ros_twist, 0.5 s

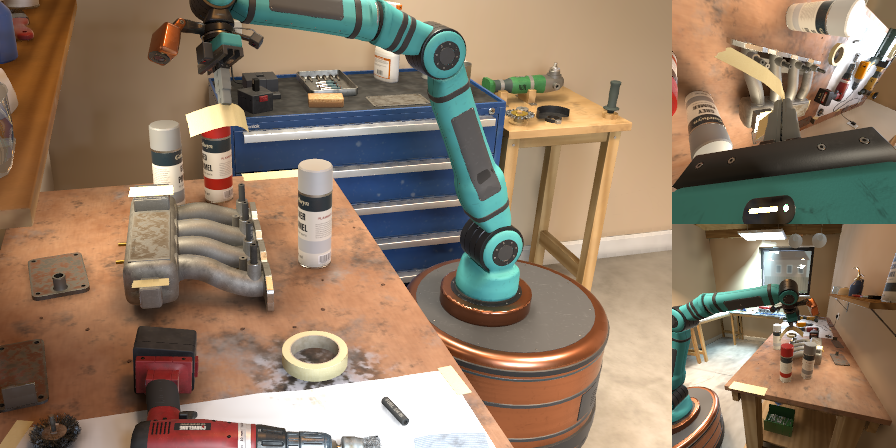R 791 286 1156, -5 60 -80, -47 69 55, 0. Base. Camera 831 1807 1614, -16 -89 -44, -99 17 2

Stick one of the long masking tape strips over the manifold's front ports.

twist: {linear: {x: -0.036, y: 0.061, z: -0.052}, angular: {x: -0.21, y: -0.24, z: 0.52}}
gripper: {position: 0.000}
cmd_vel: {linear: {x: 0.000, y: 0.000}, angular: {z: 0.000}}
